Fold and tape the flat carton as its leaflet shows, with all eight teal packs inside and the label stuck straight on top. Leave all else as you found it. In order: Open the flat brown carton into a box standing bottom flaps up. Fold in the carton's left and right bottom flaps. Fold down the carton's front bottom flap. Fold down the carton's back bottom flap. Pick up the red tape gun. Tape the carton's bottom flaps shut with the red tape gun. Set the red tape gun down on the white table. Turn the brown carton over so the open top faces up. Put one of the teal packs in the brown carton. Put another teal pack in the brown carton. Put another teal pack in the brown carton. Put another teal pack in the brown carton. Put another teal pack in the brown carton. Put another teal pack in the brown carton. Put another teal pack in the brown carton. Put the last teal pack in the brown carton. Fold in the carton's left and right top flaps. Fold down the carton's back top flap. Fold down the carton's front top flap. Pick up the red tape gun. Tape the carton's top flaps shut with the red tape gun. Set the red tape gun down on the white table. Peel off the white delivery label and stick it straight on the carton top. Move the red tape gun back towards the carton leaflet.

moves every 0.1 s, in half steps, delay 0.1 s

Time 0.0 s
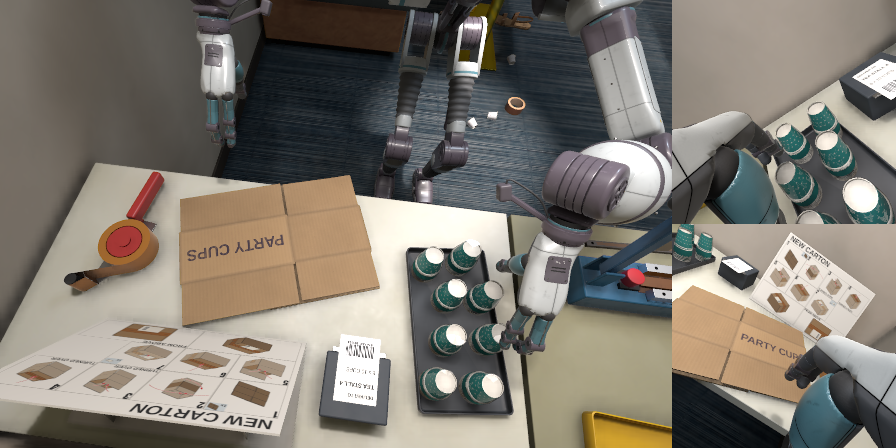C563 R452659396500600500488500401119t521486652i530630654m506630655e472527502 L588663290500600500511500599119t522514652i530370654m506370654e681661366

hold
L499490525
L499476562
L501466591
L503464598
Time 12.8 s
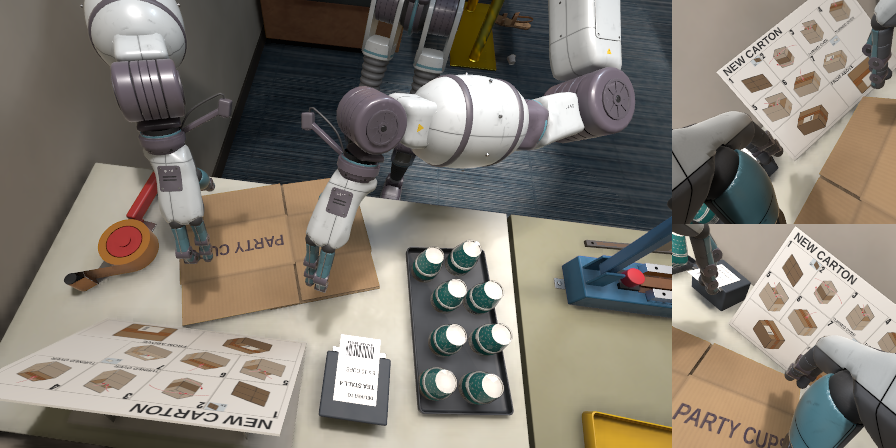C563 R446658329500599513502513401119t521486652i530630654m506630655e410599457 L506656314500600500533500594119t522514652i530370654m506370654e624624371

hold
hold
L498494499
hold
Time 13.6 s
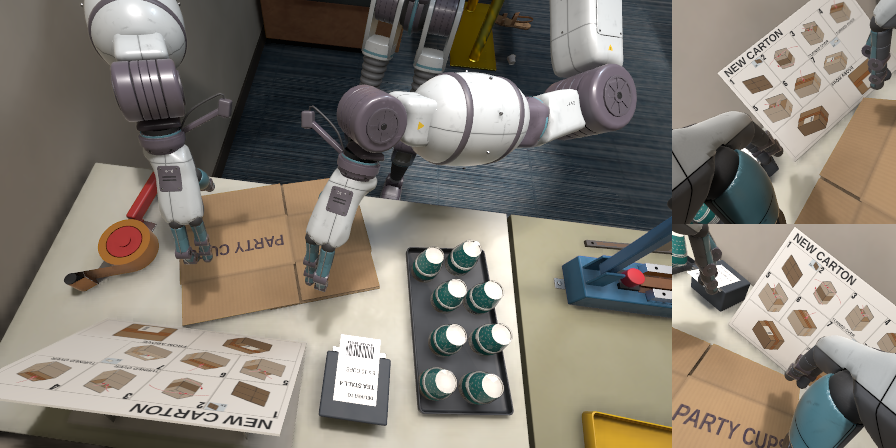C563 R446659327500599512502512401119t521486652i530630654m506630655e412599456 L505656316499600498533502594119t522513652i530371654m506370654e625624372

R550552427e557520432 L477526569476500512500t500491501i500509501m500510500e515540534
R549552431 L478524573477498515500t500489500i500510500m500510500e516540536
R546554437 L477524575478498517500t500489500i500510500m500511500e513544539
R537566450 L479532576480498518500t499489500i500510500m500511500e511552543
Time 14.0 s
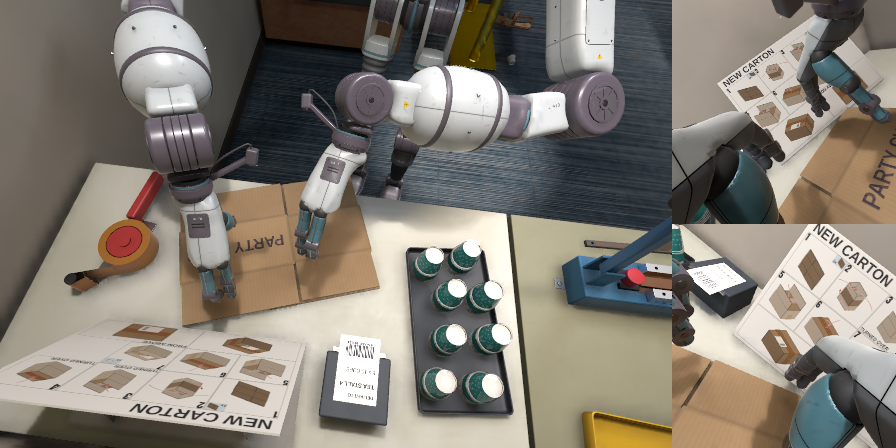C563 R457670313500599513502513401119t521486652i530630654m506630655e424604441 L500662330491598483532519593101t522503653i530382655m506381654e627632379

R526570461 L478530573480498518500t500490500i500510500m500511500e508552544
R513566477 L477526570482500519500t500489500i500511500m500511500e508550546
R506558491 L478528573483500521500t500489500i500511500m500511500e507548548
R500548500 L482526574483500521500t500490500i500511500m500511500
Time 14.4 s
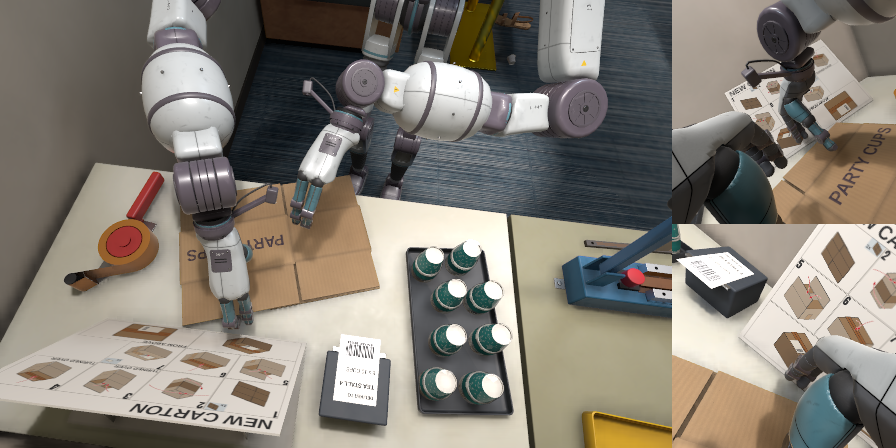C563 R463684304500599513502513401119t521486652i530630654m506630655e434610433 L495668345479593469528536589074t522490653i530395655m506395654e629643388

R500536504 L483522577483500521500t500490500i500510500m500511500
R500522517498502499500 L485518576485502522500t500491500i500511500m500511500e507544552
R498508533500506500500 L487516577485502522500t500491500i500511500m500511500e511538549
R496506554502514501500 L489512577485502522500t500491500i500511500m500511500e513536550
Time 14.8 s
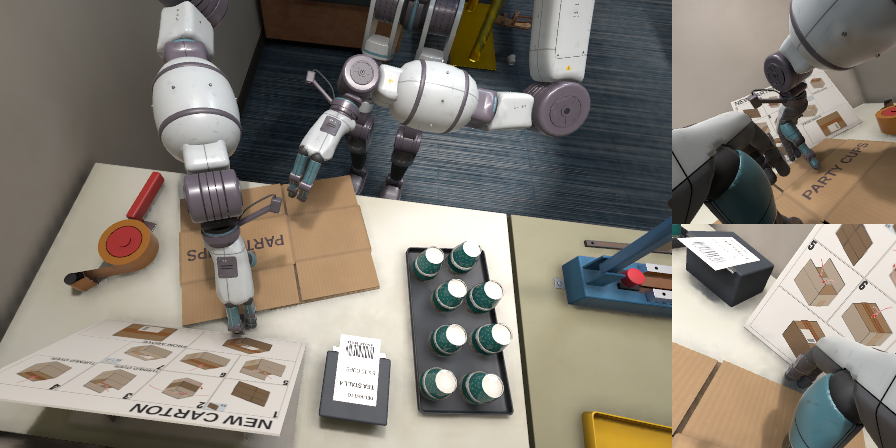C563 R463691305500599512502512401119t521486652i530630654m506632654e435613434 L491672360465584459521550584048t521477653i530408655m506409655e631653399

R496506569502522501500m500497501 L489508577484504524500t500490500i500506500m500510500e512536552
R497504578503526499500m500496501 L493506579486506525500t500490500i500506500m500505500e517532550
R498504581503526499500m500494501 L495504578486506525500t500499499i500504499e516528547
R499504579504524500500m500493502 L496500576486506525500t501489497i500512497m500505498e515524544
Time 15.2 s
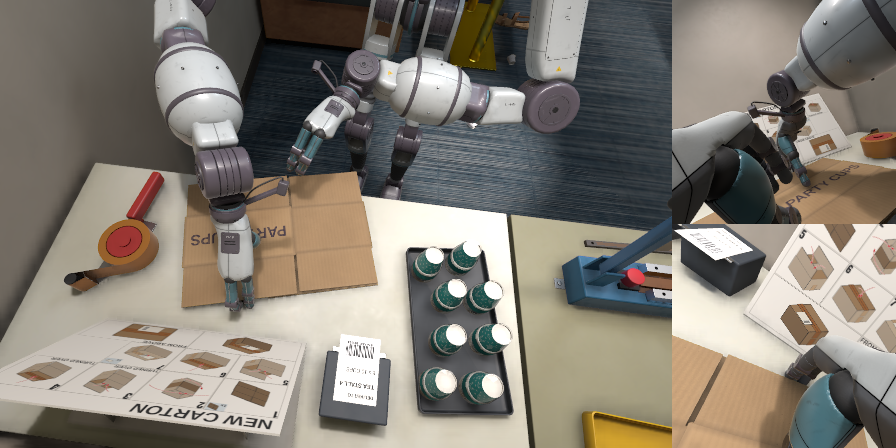C563 R463692318501599510489510401119t521486652i530630653m506635654e427615445 L488673376451572452514561578026t522466653i530419655m506421655e634660409

R501504574504522500500m500494501 L496502576484506524500t500499500i500502500m500502500e513522544
R502504561505518498500m500494501 L496502576485508522500t500498501e513520539
R505502543504514500500 L496504576485510522500t500502501i500498501e510518534
R521496512502508501500m500495501 L494506575485510522500t501487496i500509497m500505498e505514530
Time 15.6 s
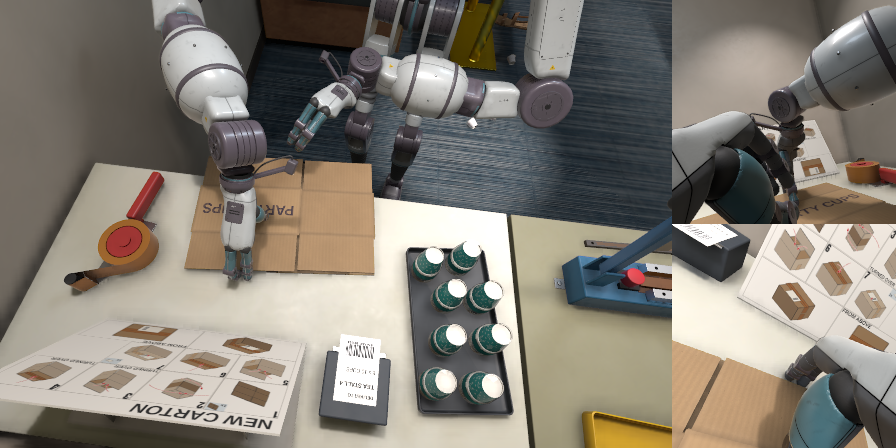C563 R463692332503599510474510404119t521486652i530630653m506631654e421617456 L487672392437558447507571570018t522462653i530424654m506423654e637664418

R542492486500504500500 L491512572484512519500t500499500i500499500m500499500e499512525
R553492480498500499500 L483526560481512516500m500499500e489510517
R547502490497500501500m500502500 L477546547479510511500t499506502m500497501e478512513
R530514505m500504500 L470558523481506503500e467510507
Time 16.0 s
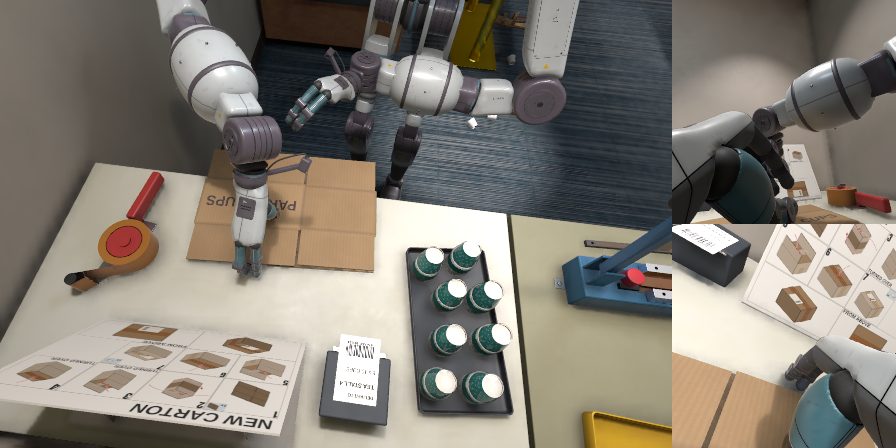C563 R470691332503600509470509405119t521486652i530630653m506626655e423618454 L485674406426542447502580560014t522459652i530425654m506424654e637667424

R512520513497500501500 L466564500487502495500e465508501
R501516509m500502499 L467566481491500490500e464506499
L472562474494498489500e466504500
L483538478497498492500
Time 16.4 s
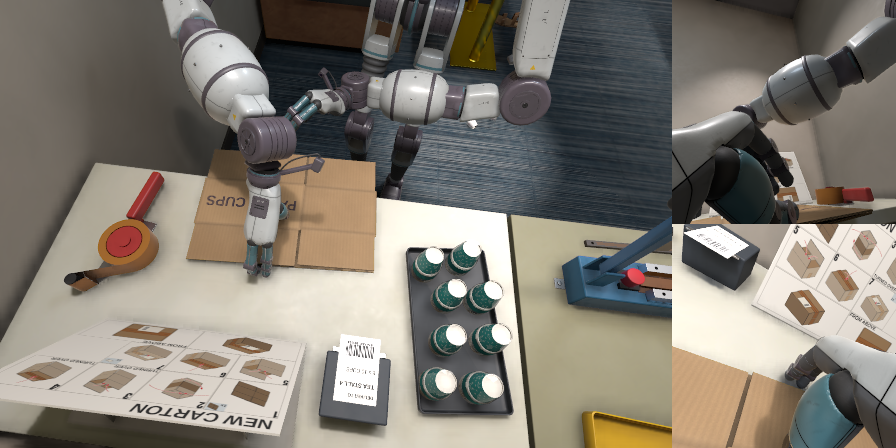C563 R474692333502600506470506405119t521486652i530630653m506631654e424621455 L478686408425536444504586551018t521461653i530423655m506423654e629669425

hold
hold
Rm500500501 L500498500501500498500
R499510504
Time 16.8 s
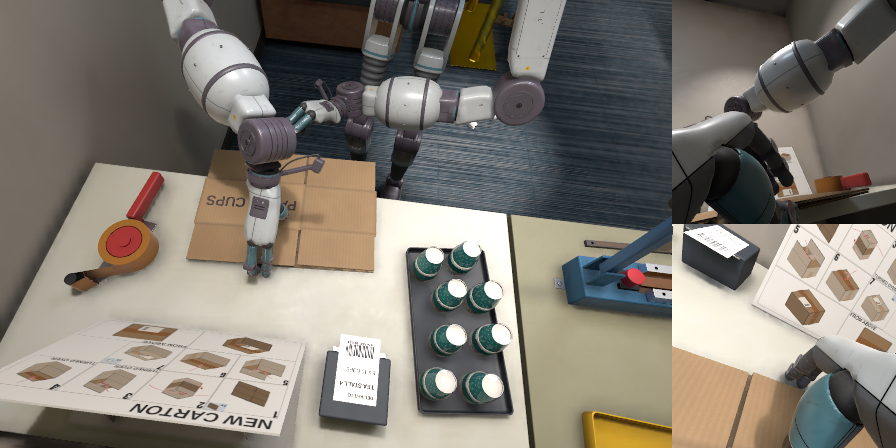C563 R474692333502600506470506405119t521486652i530630653m506631654e424620454 L476691405427538443506587550018t521461653i530423655m506423654e626669425

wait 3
Rm499499501 L499500497
hold
hold
Rm500499501
hold
Rt501500500
Le493494484
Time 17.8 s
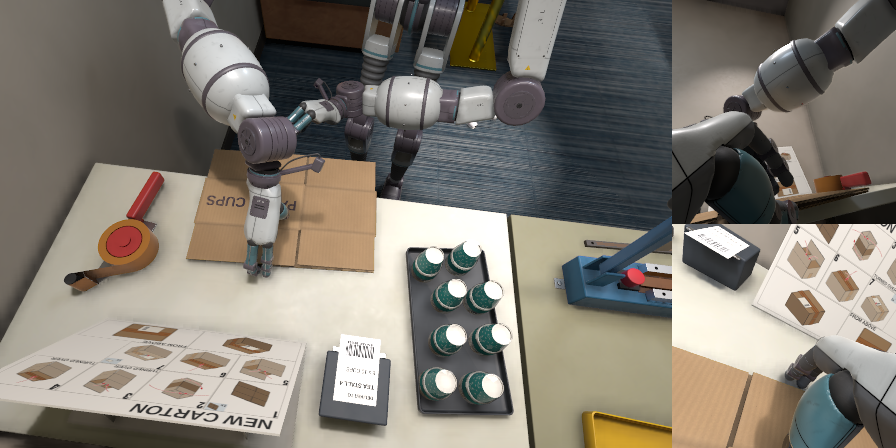C563 R474692333502600506470506405119t521486652i530630653m506631655e424620455 L476691405427538443507587550018t521461653i530423655m506423654e627669425

Le484484459
Le475474443
Le470470439
Le468466440
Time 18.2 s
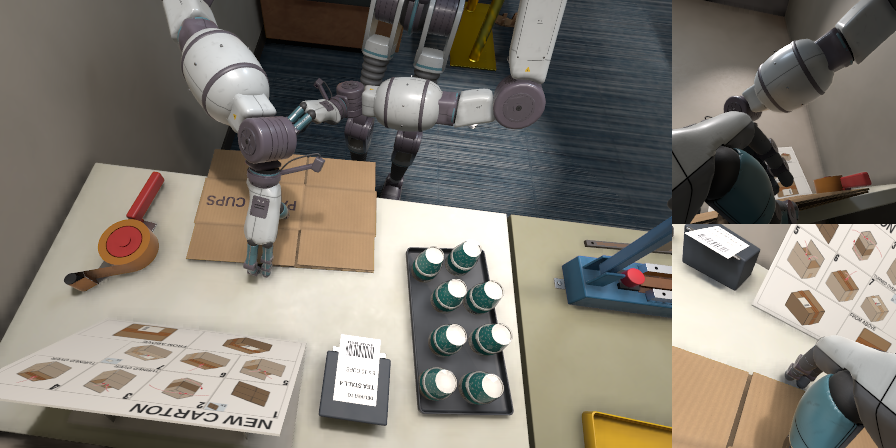C563 R474692333502600506470506405119t521486652i530630653m506631655e424621455 L476691405427538443506587549018t521461653i530423655m506423654e624667418

Rt501501500 Le465466441
Le462464442
Le459464445
Le458462449
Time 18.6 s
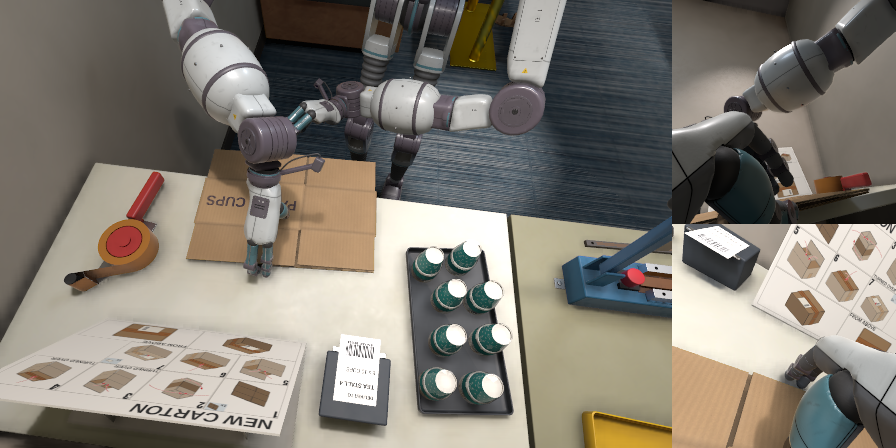C563 R474692333502600506470506405119t522486651i530630653m506631655e424621455 L476691405427538443506587549018t521461653i530423655m506423654e617659405

Le454462452
Le452460453
Rt501502500m499498500 Le450460457
Rt501503500 Le462468470
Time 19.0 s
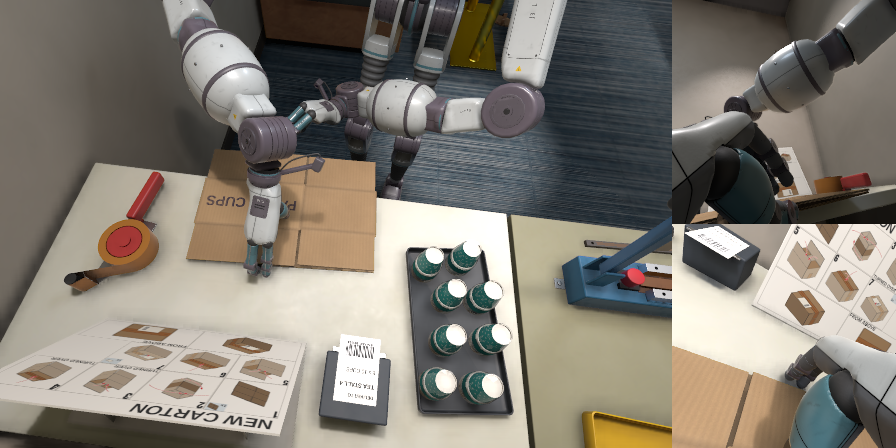C563 R474692333502600506470506405119t522486651i530630653m506631655e424621455 L476691405427538443506587549018t521461653i530423655m506423654e608651395

Rt501504501
Rt501505502
Rt501507502 L500502500
Rt501506501m500498501
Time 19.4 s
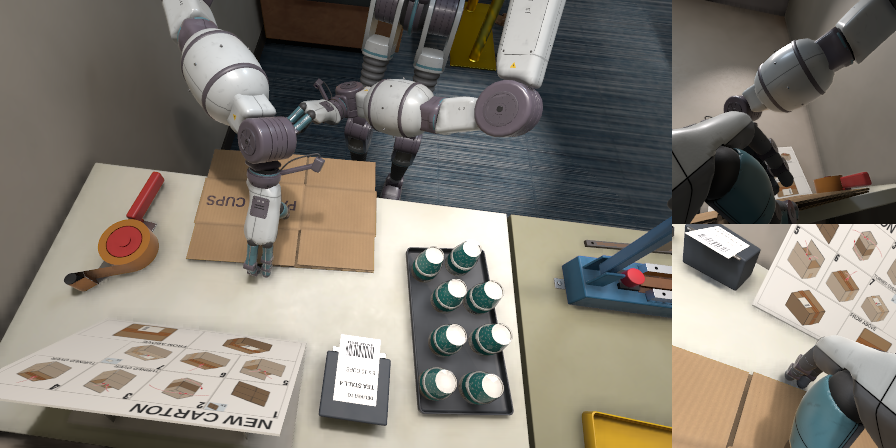C563 R474692333502600506470506405119t522486651i530630653m506631654e424621455 L476691405427538443506587550018t521461653i530423655m506423654e603647391

Rt501504500
Rm500497501
Rt501504501
hold
Rm500496501
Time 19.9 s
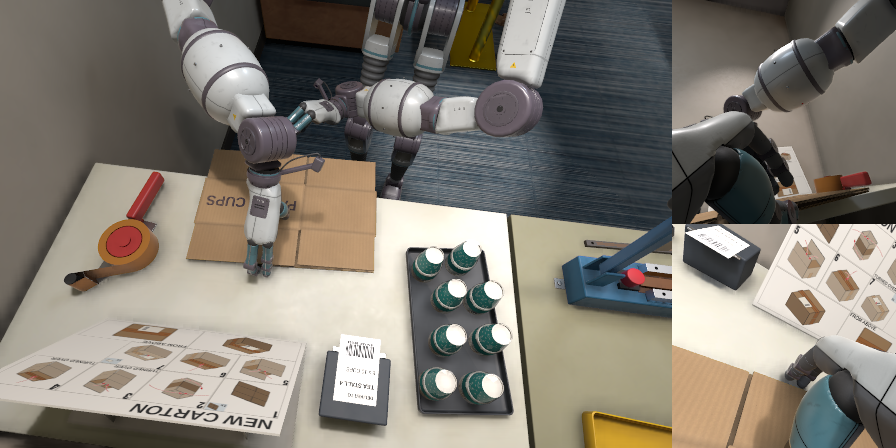C563 R474692333502600506470506405119t522488651i530630653m506631654e424620455 L476691405427538443507587550018t521461653i530423655m506423654e603647391

Rt500504501
hold
hold
Rm500496502
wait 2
Rm500496501
L488500487500496500500e500510511
L462496459500488500500e492524525
L455496446501486498500e480520522
